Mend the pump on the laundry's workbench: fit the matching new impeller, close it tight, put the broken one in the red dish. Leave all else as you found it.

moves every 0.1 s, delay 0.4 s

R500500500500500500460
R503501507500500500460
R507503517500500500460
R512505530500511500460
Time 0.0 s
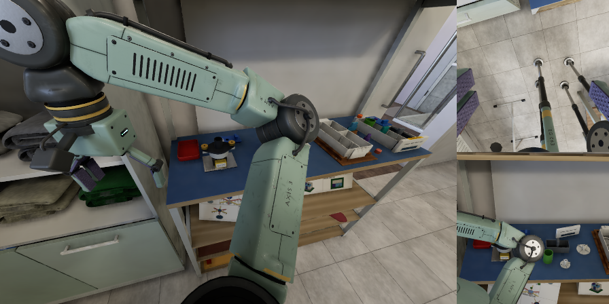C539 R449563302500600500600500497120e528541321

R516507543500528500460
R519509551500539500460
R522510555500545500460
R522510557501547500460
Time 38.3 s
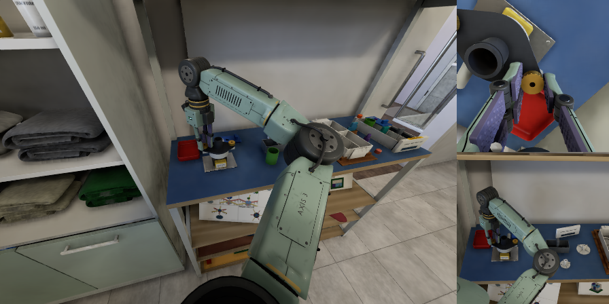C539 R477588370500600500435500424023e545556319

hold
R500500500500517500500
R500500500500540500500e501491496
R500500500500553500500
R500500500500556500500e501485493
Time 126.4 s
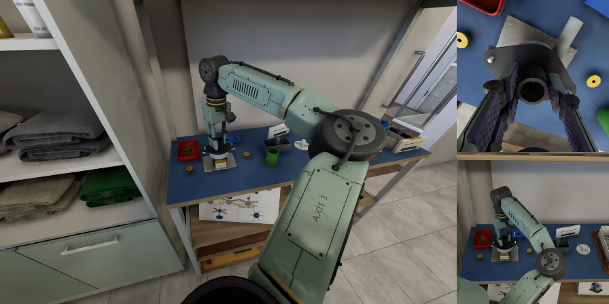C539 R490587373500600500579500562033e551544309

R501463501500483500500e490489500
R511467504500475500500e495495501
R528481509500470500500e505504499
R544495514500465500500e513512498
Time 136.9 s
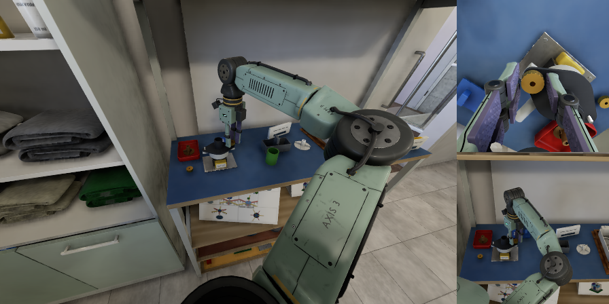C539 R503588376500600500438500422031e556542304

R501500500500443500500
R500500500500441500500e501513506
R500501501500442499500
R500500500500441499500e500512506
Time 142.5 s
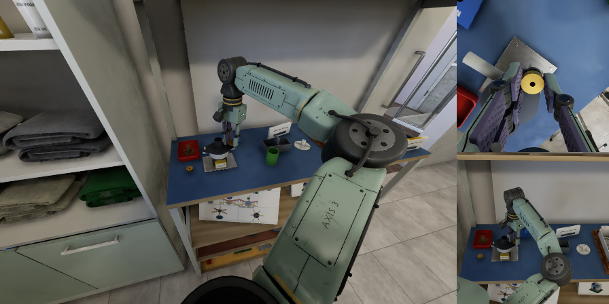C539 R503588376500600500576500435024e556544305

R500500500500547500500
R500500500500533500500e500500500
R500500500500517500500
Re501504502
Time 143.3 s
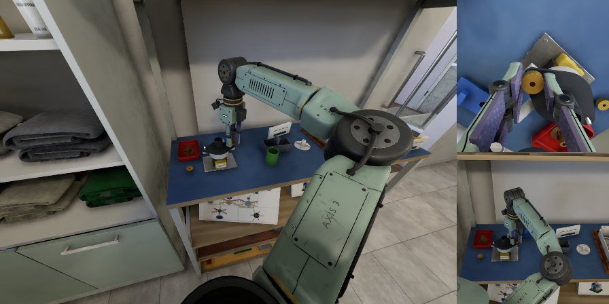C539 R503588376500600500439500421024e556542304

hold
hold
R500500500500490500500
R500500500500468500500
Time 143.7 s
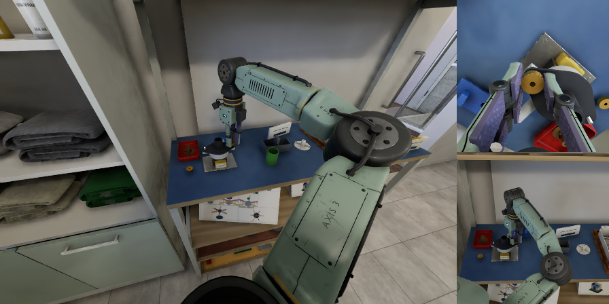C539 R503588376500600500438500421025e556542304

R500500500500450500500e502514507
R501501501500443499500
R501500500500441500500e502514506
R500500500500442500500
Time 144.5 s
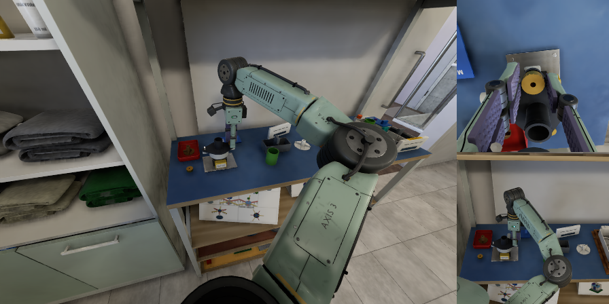C539 R503588376500600500511500401030e557549307

R500499500500442499500e500502501
R500500500500442500500e500499500
R500501500500442500500e500497498
R500500500500441500500
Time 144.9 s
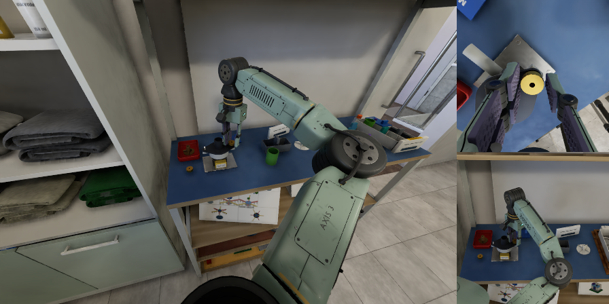C539 R503588376500600500589500455030e557554309

R500500500500442500500e500499500
R500501500500441500500e501497498
R500499500500442500500e500503501
R500500500500441500500e499498500
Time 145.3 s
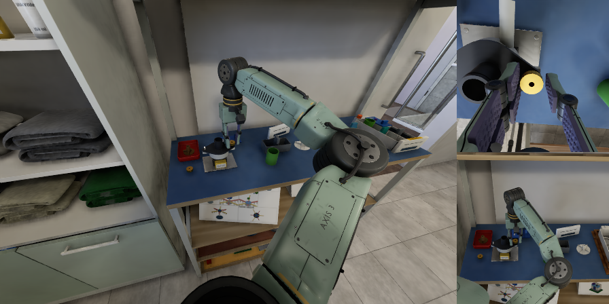C539 R503588376500600500591500542030e557553309

R500500500500441500500e500498499
R500499500500442500500e500503501
R500500500500441500500e499497500
R500501500500442500500e500499500
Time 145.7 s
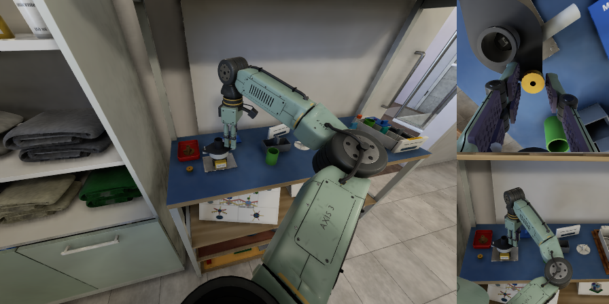C539 R503588376500600500526500597030e557554310

R500500500500442500500e500502501
R500500500500441500500e500499499
R500500500500442500500e501501499
R500500500500441500500
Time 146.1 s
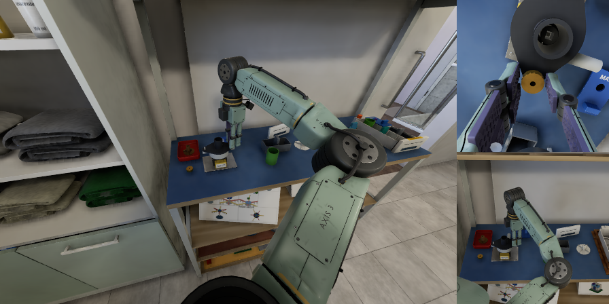C539 R503588376500600500440500580030e557553309

R500500500500446500500e500509504
R500501500500461500500
R500500500500476500489
R499500500500489500500
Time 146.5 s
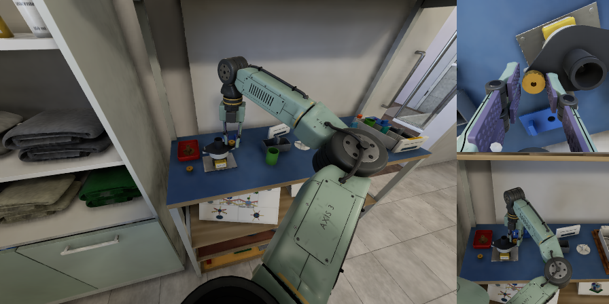C539 R503588376500600500401500516030e557553309

hold
hold
hold
R500500500500500500494
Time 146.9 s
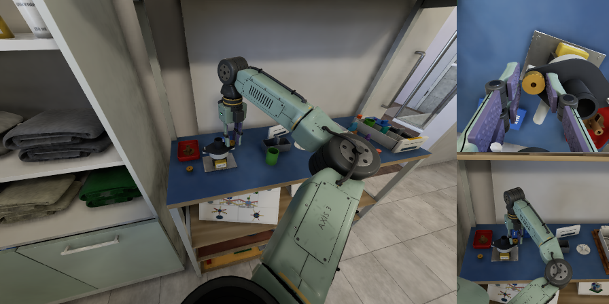C539 R503588376500600500416500446029e557557311

R500500500500509500500
R500500500500532500500e500492497
R500500500500551500500
R501500500500557500500e500488495
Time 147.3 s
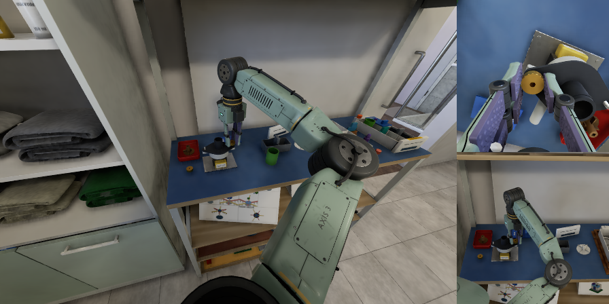C539 R503588376500600500417500444024e557557311

R501500500500559500500
R501500500500558500500e499486494
R500500500500558500500
R500500500500558499500e498485494
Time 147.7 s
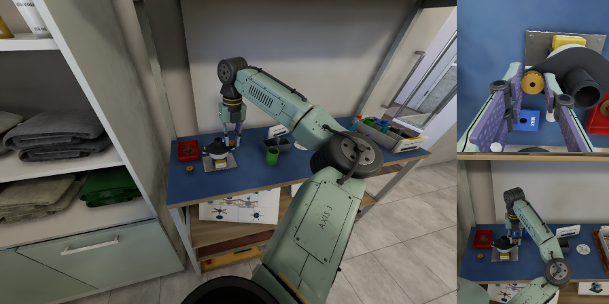C539 R503588376500600500401500484024e557555310

R501500500500559500500
R501500500500559500500e497484493
R501500500500559500500e498493498
R500500500500558499500
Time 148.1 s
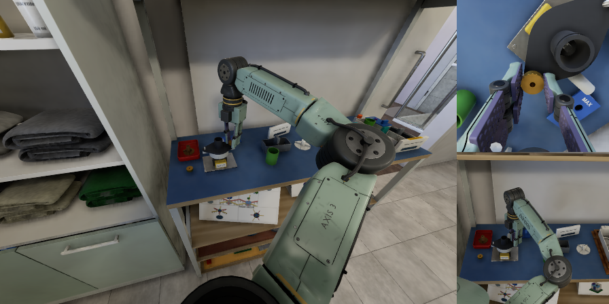C539 R503588376500600500426500567024e557549308

R500500500500560500500e500503502
R500500500500558500500
R500500500500558500500e500500500
R500500500500559500500
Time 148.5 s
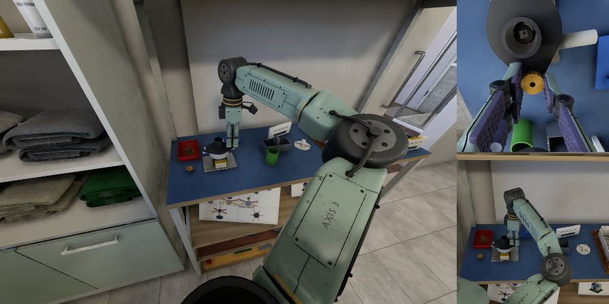C539 R503588377500600500505500600024e556544305

R500500500500559500500e500498499
R500500500500558500500e501503501
R500500500500559500500
R500500500500558500500e500501500
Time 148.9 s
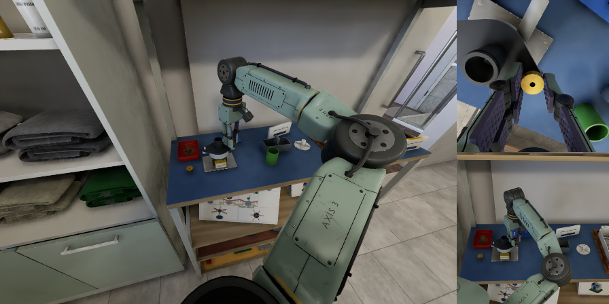C539 R503588376500600500581500559024e556545305

R500500500500560500500
R500500500500558500500e501502500
R500500500500558500500
R500500500500559500500e501501500
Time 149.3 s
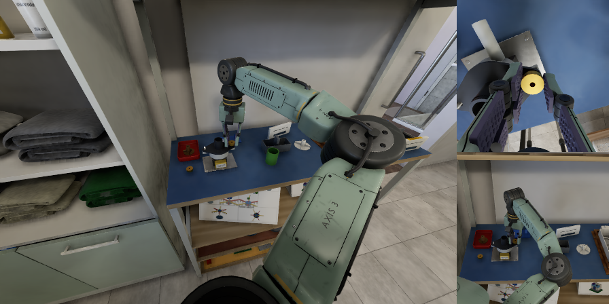C539 R503589376500600500596500474024e556544305

R500500500500560500500
R500500500500560500500
R500500500500553500500
R500500500500539500500
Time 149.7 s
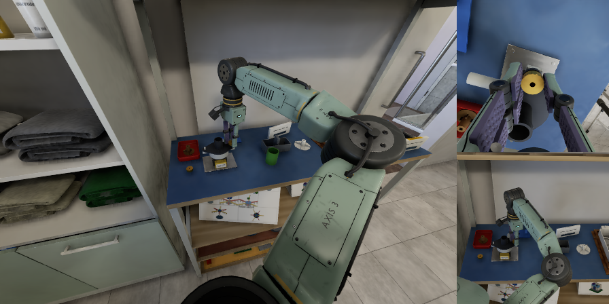C539 R503588376500600500550500413024e556544305

R500500500500524500500
R500500500500511500500
hold
hold
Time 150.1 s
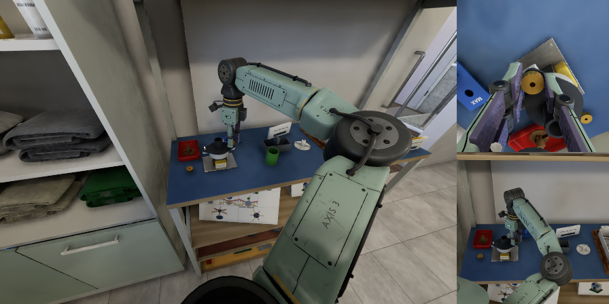C539 R503589376500600500464500407024e556542304

R500500500500499500510
R500500500500499500507
hold
hold
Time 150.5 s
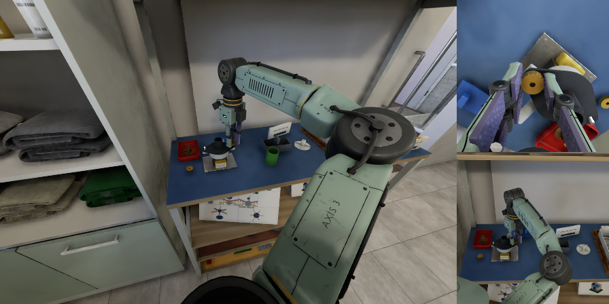C539 R503589376500600500437500423024e555540304

R500500500500499500500
R500500500500480500500e500503502
R500500501500456500500
R500500501500444500500e504515506
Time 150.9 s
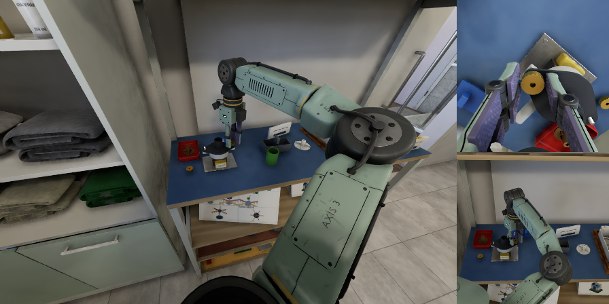C539 R503589376500600500437500422031e555540304

R501500500500442500500
R501500499500443499500e503514506
R500500500500441500500
R500500500500441500500e501513506
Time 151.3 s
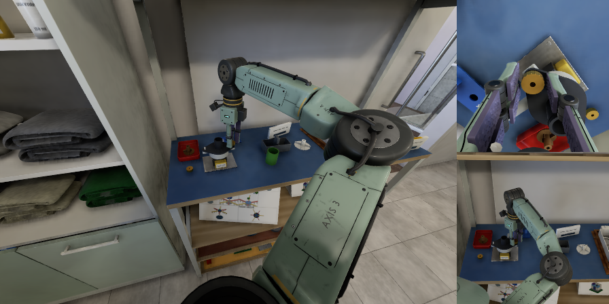C539 R503588376500600500455500411031e556543305

R500501500500441500500
R500500500500442500500e500511505
R500500500500441500500e499504503
R500500500500441499500e499497499
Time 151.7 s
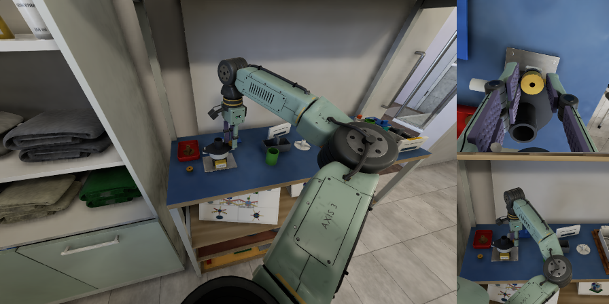C539 R503589376500600500541500409031e557550308

R500500500500442500500e500502501
R500500500500442500500e500500500
R500500500500441500500e500497499
R500500500500441500500e500502501
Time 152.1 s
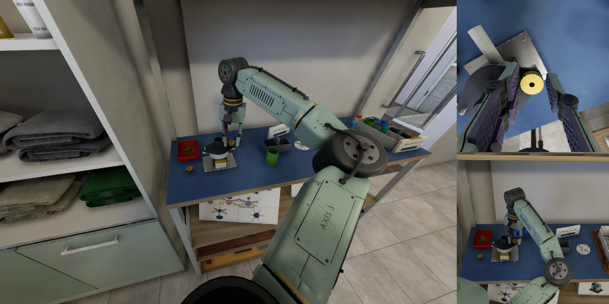C539 R503588376500600500599500486031e558554309

R500500500500442500500e500500500
R500501500500441500500e500498499
R500500500500441500500
R500499500500441500500e500500500
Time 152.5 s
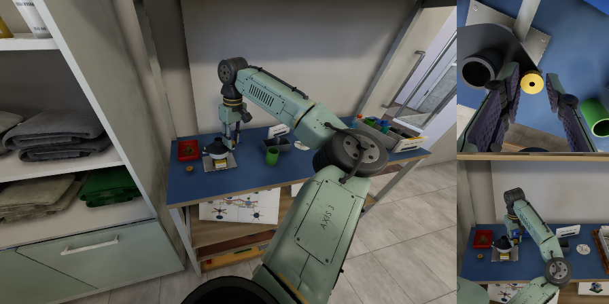C539 R503589376500600500573500568031e557553309

R500500500500441500500e500495498
R500500500500443500500e500503501
R500500500500442500500e500499499
R500500500500441500500e500498499
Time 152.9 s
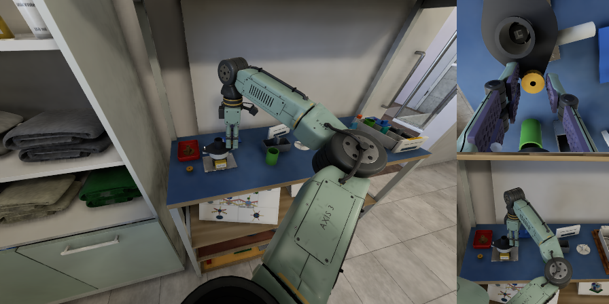C539 R503589376500600500493500600031e557555310

R500499500500443500500e500502501
R500500500500443500500e500498499
R500501500500442500500e501499499
R500500500500453500500
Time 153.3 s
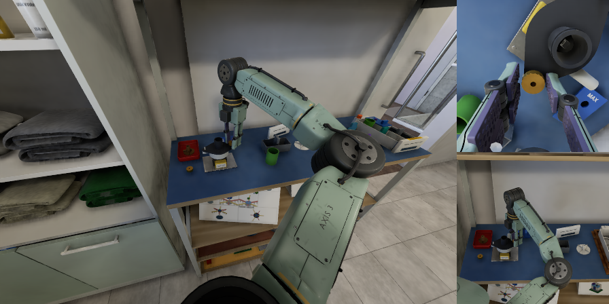C539 R503589376500600500417500557031e557554309

R499500500500469500488
R500501500500483500500
R500500500e500499499
hold
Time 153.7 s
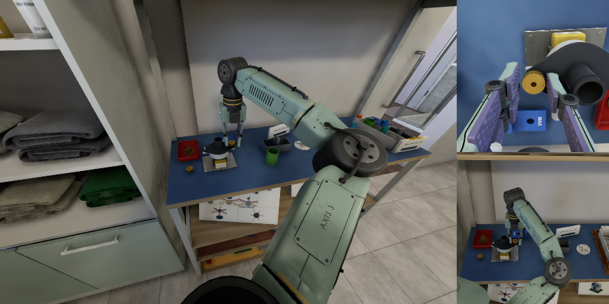C539 R503588376500600500401500483031e557554309

hold
hold
R501499500500502500494
R501499500500520500500
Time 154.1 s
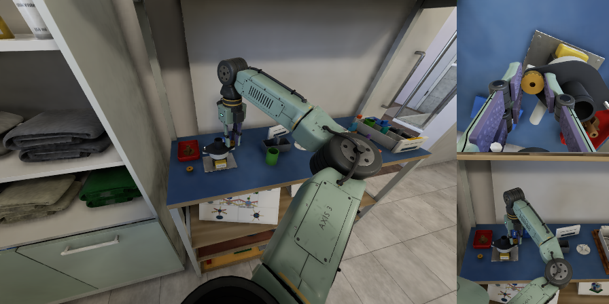C539 R503589376500600500417500444025e557556310

R501499500500544500500e500490496
R501499500500557500500
R501500500500560500500e499486494
R501500500500560500500
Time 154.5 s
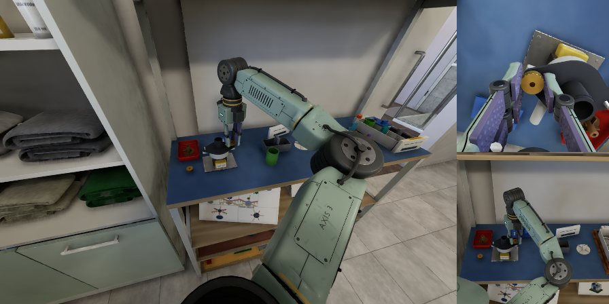C539 R503589376500600500416500445024e557555310

R501500500500559500500e498484493
R501500500500559500500
R501499500500560500500e497485494
R501499500500559500500e499495498
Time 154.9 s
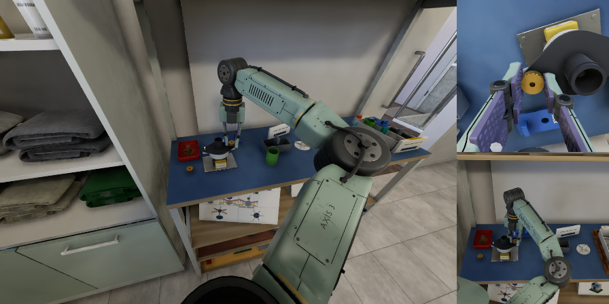C539 R503589376500600500402500518024e557551308

R501499500500559500500
R500499500500558500500e500500500
R500500500500559500500
R500499500500558500500e500501501
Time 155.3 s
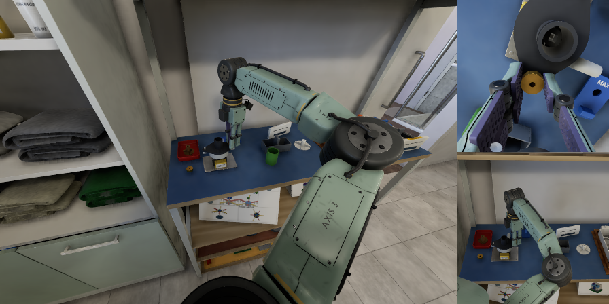C539 R503589376500600500452500588023e556545305

R500499500500559500500
R500499500500558500500e500499500
R500499500500558500500e500500500
R500499500500559500500
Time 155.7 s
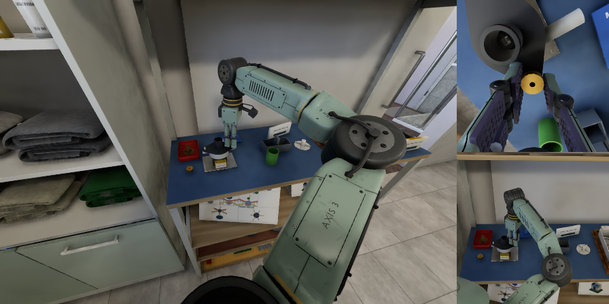C539 R503589376500600500528500596023e556544305

R500500500500558500500e499500501
R500499500500559500500
R500499500500560500500e500503502
R500499500500559500500
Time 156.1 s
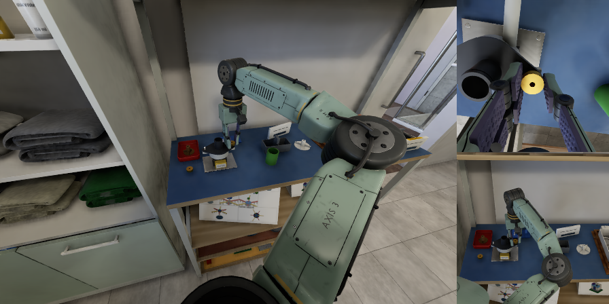C539 R503589376500600500596500527023e556545305

R500499500500558500500e500501501
R500499500500558500500
R500500500500559500500e500502501
R500499501500559500500
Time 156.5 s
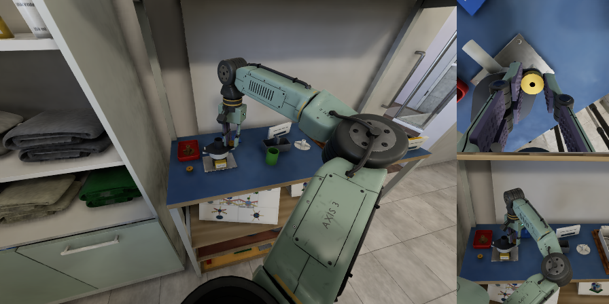C539 R503589376500600500581500442023e556545305

R500499501500558500500
R500499500500547500500
R501499500500531500500
R501499500500517500500
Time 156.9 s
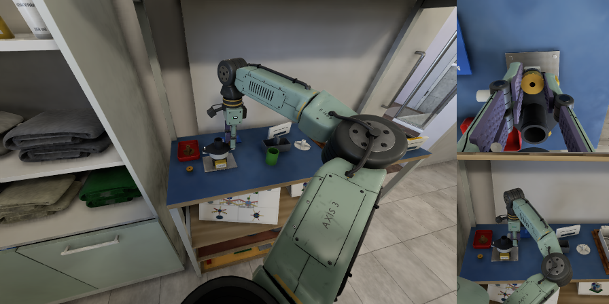C539 R503589376500600500506500400023e556545306

R501499500500506500500
hold
hold
R500499500500500500510
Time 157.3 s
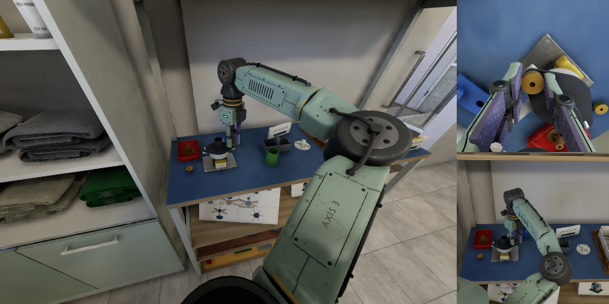C539 R503589376500600500441500420023e556542304

R501499500500500500507
R501499500500499500500
R500500500
R499501500500491500500e500500500
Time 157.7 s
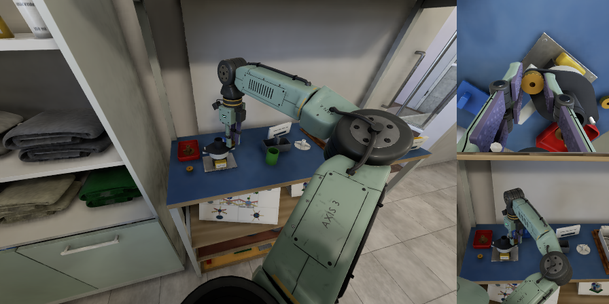C539 R503589376500600500436500423023e556541304

R500501500500469500500
R500500500500450500500e503512505
R500500500500444500500
R500500500500443500500
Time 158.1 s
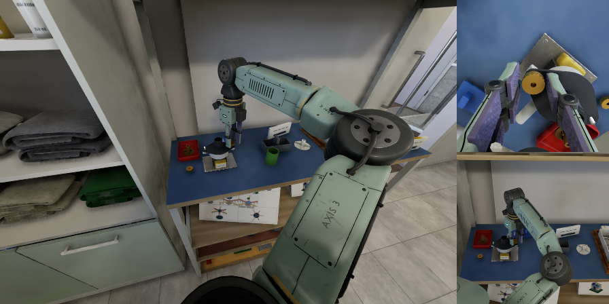C539 R503589376500600500437500423031e555542304

R500500500500443500500e502514506
R500500501500443500500
R500500500500443500500e500511506
R500501500500443500500
